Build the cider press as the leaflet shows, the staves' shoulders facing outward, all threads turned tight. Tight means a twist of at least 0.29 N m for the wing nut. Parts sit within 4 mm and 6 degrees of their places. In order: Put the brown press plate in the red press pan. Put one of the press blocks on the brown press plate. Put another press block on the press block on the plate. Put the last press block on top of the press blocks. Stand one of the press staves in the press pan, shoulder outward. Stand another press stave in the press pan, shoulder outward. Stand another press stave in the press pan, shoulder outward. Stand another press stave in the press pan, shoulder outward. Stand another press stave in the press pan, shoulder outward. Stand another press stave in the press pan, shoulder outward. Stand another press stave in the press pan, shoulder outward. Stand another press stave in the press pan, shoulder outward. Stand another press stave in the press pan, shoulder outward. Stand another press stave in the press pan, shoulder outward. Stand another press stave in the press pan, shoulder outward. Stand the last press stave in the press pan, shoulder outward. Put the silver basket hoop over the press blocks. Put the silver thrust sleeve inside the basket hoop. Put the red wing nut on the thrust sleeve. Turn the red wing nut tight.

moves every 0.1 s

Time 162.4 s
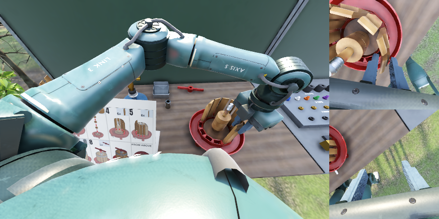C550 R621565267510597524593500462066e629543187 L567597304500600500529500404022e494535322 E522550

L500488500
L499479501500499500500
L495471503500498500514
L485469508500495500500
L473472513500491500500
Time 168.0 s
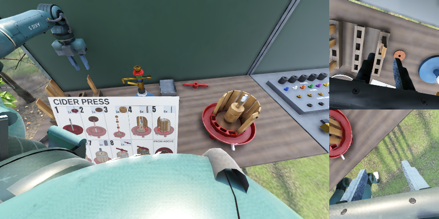C550 R621564267510597524593500462066e629543187 L401589388500600501598500519036e395536312 E522550

L500513499
L501520499
L501525499
L501525499
L500522500499500500484
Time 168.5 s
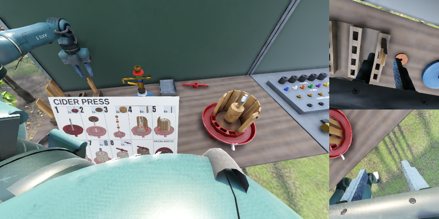C550 R621564267510597524593500462066e629543187 L401600387500600500598500519036e395539312 E522550

L500516500
L500511500500500500470
L500506500
hold
hold
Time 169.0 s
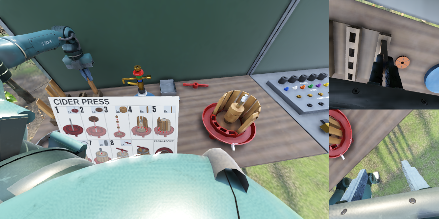C550 R621564267510597524593500462066e629543187 L401605387500600500598500519007e395541313 E522550

L500500500
L500495500
L500488500
L500477500
L501468500
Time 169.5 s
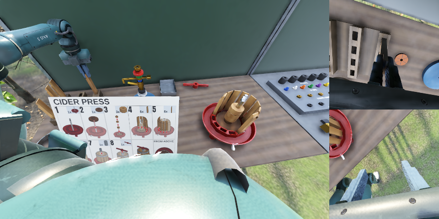C550 R621564267510597524593500462066e629543187 L401598387500600500598500519007e395540312 E522550

L507464498
L516463495500501500500
L529463491500502500500
L540463487500502500500
L547463485500503500500e502487500
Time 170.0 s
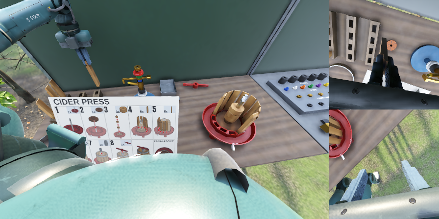C550 R621564267510597524593500462066e629543187 L415577382499600500599501517007e394535311 E522550

L550463484500503500500
L551463483499503499500
L550464483499503499500
L550464484500503499500
L552464484500503500500
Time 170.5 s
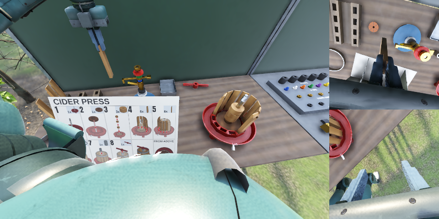C550 R621564267510597524593500462066e629543187 L443557373500600500599500511007e399527315 E522550

L553465483500503500500e523479513
L552469483500503499500e524473510
L554477482500504499500e525475509
L556487481500504500500e528478509
L557502482500504500500e528482509
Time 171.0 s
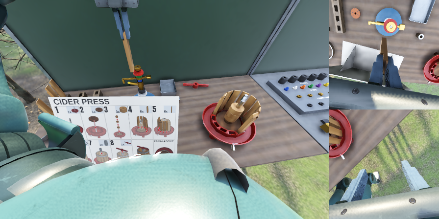C550 R621564267510597524593500462066e629543187 L473545362499600501600501504007e413515320 E522550

L557515482500504499500e528490511
L556522481499503499500e529496512
L556525481500503499500
L557525481500504499500
L556525482500504499500
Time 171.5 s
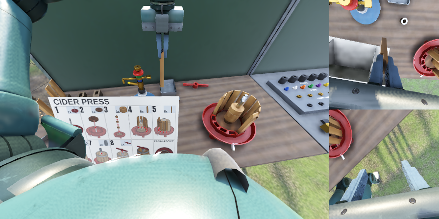C550 R621564267510597524593500462066e629543187 L504557352499600500600501497007e431512327 E522550

L556525482500504500500e544502510
L557526482500504500500e547503507
L557525481500503499500e548509506
L556525482500503499500e549514504
L556525482500504499500
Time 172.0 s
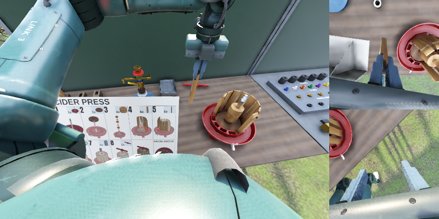C550 R621564267510597524593500462066e629543187 L535572341499600500600501491007e458516331 E522550

L555525482500504499500
L552525484
L546526487501502500500
L536525492
L526523496
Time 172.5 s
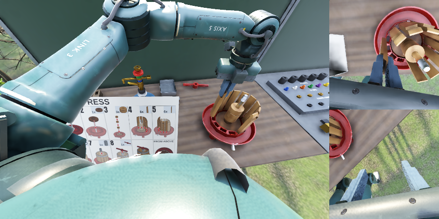C550 R621565267510597524593500462066e629543187 L559585333499600500599501487007e484525326 E522550

L514517500
L506511501
hold
L500501499
hold
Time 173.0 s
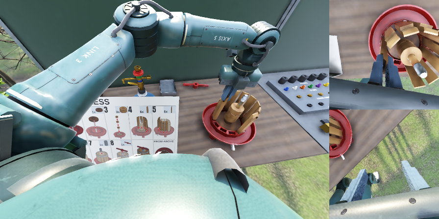C550 R621564267510597524593500462066e629543187 L562590333500600500599500487007e488528325 E522550

hold
hold
L500501501
L501502501
L501503500
L500503500
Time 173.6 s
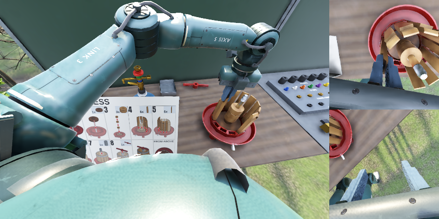C550 R621564267510597524593500462066e629543187 L562590333500600500599500487007e488529324 E522550

L500504500
L500505500
L500506500
L500506500
L500506500
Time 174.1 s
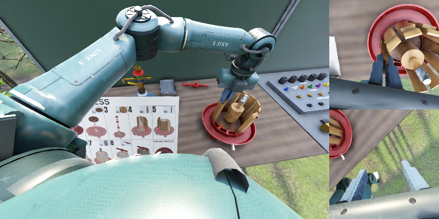C550 R621564267510597524593500462066e629543187 L563593333500600500599500487007e488530325 E522550

L500505500
L500505500
L500506500
L500506500
L500505500
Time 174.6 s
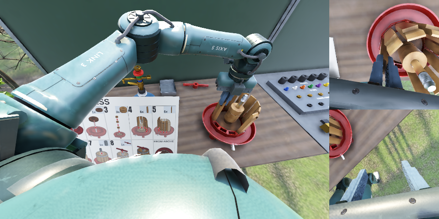C550 R621564267510597524593500462066e629543187 L562597333500600500599500487007e488532325 E522550

L500504500500500500515
hold
hold
hold
hold
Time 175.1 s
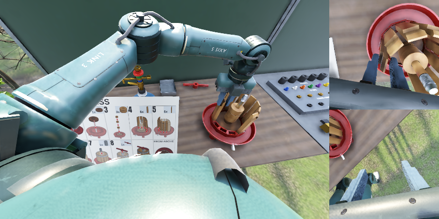C550 R621564267510597524593500462066e629543187 L562597333500600500599501487022e488532325 E522550

hold
hold
hold
hold
hold
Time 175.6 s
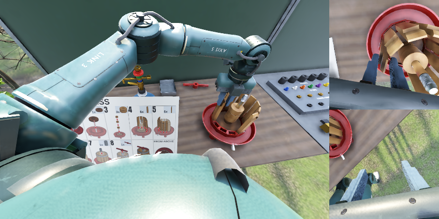C550 R621564267510597524593500462066e629543187 L562597333500600500599501487022e488532325 E522550

hold
hold
hold
hold
hold
L500494500
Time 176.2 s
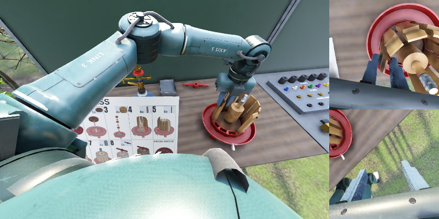C550 R621564267510597524593500462066e629543187 L562597333499600500599501487022e488532325 E522550

L499488500
L498479502500499500500
L494473504500497500514
L483474511500491500500
L470480519499484500500e471483509
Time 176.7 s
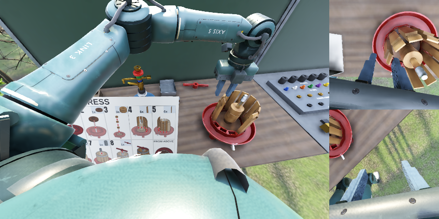C550 R621564267510597524593500462066e629543187 L557585337500600500600500497035e484526326 E522550

L457486527499478500500
L449490531500474500500
L445492532500472500500
L444492530500471500500
L443492528500470500500
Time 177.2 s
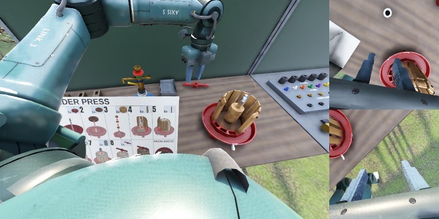C550 R621564267510597524593500462066e629543187 L529579354500600500589500546036e459521332 E522550

L443492526500471500500
L442492525500471500500e454493496
L441492524500470501500
L440491521500470501500
L441492519500470500500
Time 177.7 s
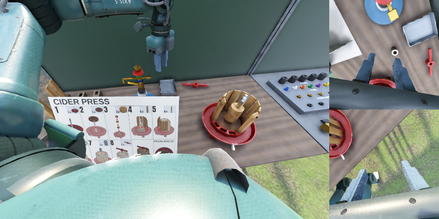C550 R621564267510597524593500462066e629543187 L496575367500600500549500587036e433518330 E522550

L440492517500470500500
L439493516500470501500
L438496514500469501500e464502484
L438500512500469500500e465503482
L437505509500470500500
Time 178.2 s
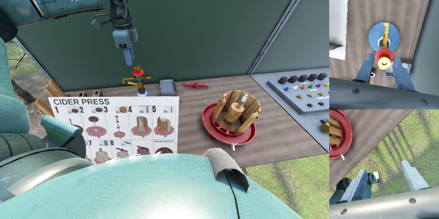C550 R621564267510597524593500462066e629543187 L463573375501600500493500600036e412520322 E522550

L437508507500470501500
L437510506500470501500
L438510504500470500500
L438510501500470500500
L437511499500470501500
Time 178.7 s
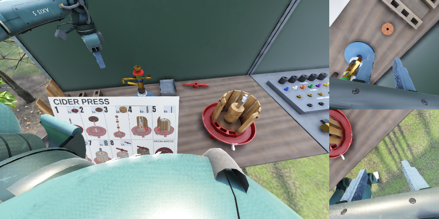C550 R621564267510597524593500462066e629543187 L428578377501600500439501579036e396528311 E522550

L438511497500470501500e480511480
L437511496500470501500e482511480
L438510494501471500500e484512482
L439510492500472500500
L438511490500471501500
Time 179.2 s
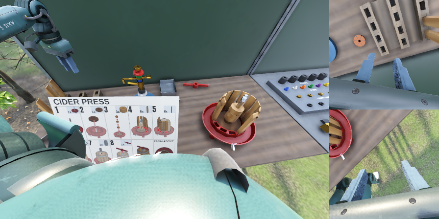C550 R621564267510597524593500462066e629543187 L393584374501600500406501534036e386535301 E522550

L439511488500472501500
L439510486500472501500
L442511486500473501500
L451514488500478501500
L464516490500484500500
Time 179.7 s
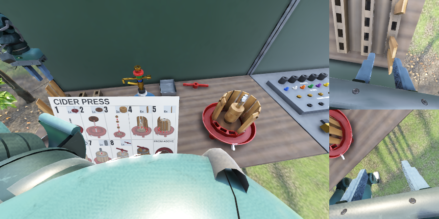C550 R621564267510597524593500462066e629543187 L363591368501600500401501486036e382539295 E522550

L480514494500491500500
L492511498500496501500
L498506500
hold
hold
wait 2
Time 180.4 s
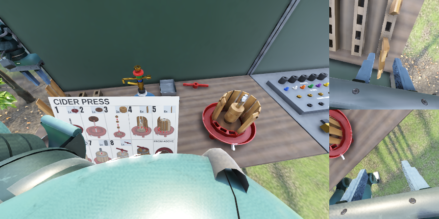C550 R621564267510597524593500462066e629543187 L359595367500600500402500480036e382540295 E522550

L500506500
L500512500
L499517500
L499519500501500500484
L500516500
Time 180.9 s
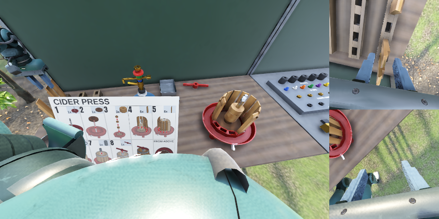C550 R621564267510597524593500462066e629543187 L359602367500600500402500480032e382541295 E522550

L500511500500500500468
L500505500
hold
hold
hold
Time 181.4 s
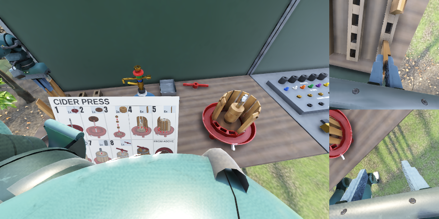C550 R621564267510597524593500462066e629543187 L359605366500600500402500480007e382541295 E522550

L500495500
L500487500
L500477500
L502470500
L508467502
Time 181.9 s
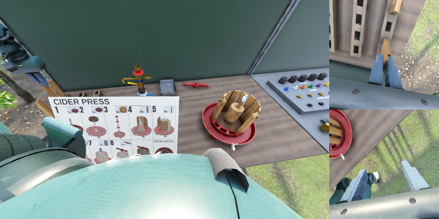C550 R621564267510597524593500462066e629543187 L359596367500600500402500480007e382540294 E522550

L517467505500499500500
L533469508
L547472510500499500500
L555473511500499500500
L558474510500498499500
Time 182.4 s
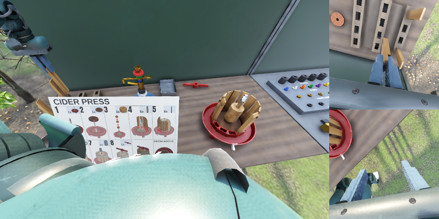C550 R621564267510597524593500462066e629543187 L379579371500600500402500479007e383538296 E522550

L559475508500498499500
L559474507
L560474505500499500500e513483517
L560474504500498500500e515481517
L560474502500498499500e517482518
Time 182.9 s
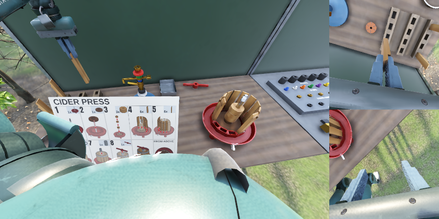C550 R621564267510597524593500462066e629543187 L412565373499600500403499476007e389530304 E522550

L559475500500498499500e519481518
L558475498
L559474497500499499500
L560474495500498499500
L559475493
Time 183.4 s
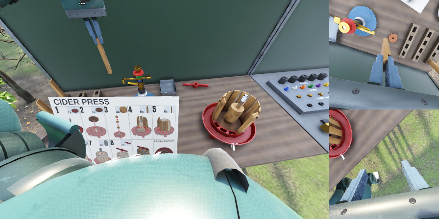C550 R621564267510597524593500462066e629543187 L445551372500600500404500473007e402520314 E522550

L558477491500499500500
L559481489500498500500e532479513
L560491486e531482511
L559501484500498499500e530488511
L557513483e528495511
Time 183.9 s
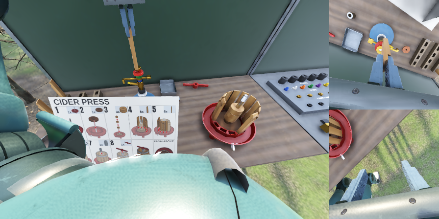C550 R621564267510597524593500462066e629543187 L477544364500600500405500470007e419510322 E522550

L556521482500499499500e529498511
L556524480500499499500
L556524478500498500500
L555524476
L553524475500499499500
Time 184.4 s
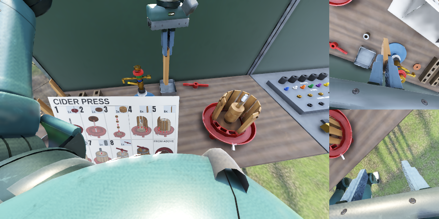C550 R621564267510597524593500462066e629543187 L508556353499600500406499467007e438509327 E522550

L553524472500499499500
L553524471500498499500
L552524470e544501500
L550524469500499500500
L548524467500499500500
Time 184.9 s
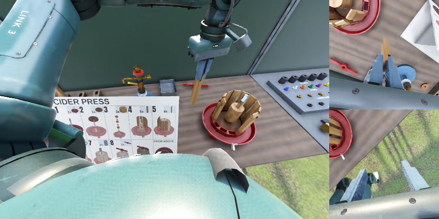C550 R621564267510597524593500462066e629543187 L536569336500600500407500464007e462511328 E522550

L548525467500498499500
L545525474
L540525482
L531525493
L522523501
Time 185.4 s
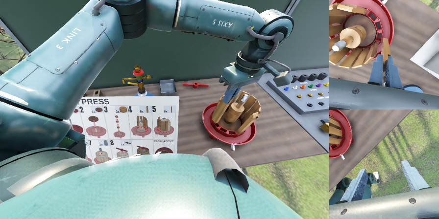C550 R621564267510597524593500462066e629543187 L559584324500600500407500463007e484519324 E522550

L513517504
L506510503
L502505501
hold
hold
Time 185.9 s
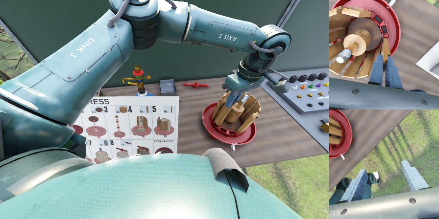C550 R621564267510597524593500462066e629543187 L563589325500600500407500463007e488523323 E522550

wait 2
L500501500
L501503500
L501504500
L500504500
L500505499
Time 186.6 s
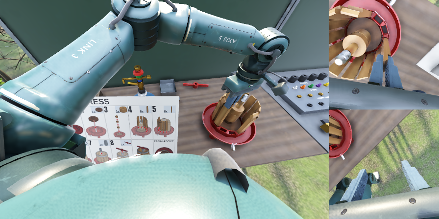C550 R621564267510597524593500462066e629543187 L563591325500600500407500463007e489523323 E522550

L500506499
L500506500
L500506500
L500505500
L500505500
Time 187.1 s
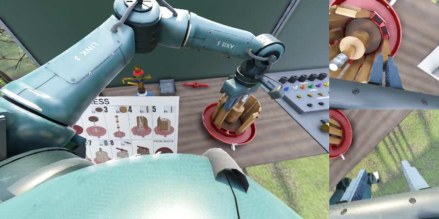C550 R621564267510597524593500462066e629543187 L563594325500600500407500463007e489525323 E522550

L500506500
L500506500
L500505500
L500505500500500500515
hold
